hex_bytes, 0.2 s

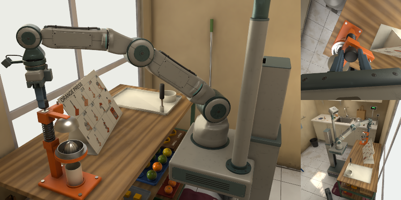R -375 371 841, 1 100 -1, -18 1 98, 31. Base. Camera 702, -1 40 92, 100 1 0

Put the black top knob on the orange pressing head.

8027FB85F800800800C54800800800
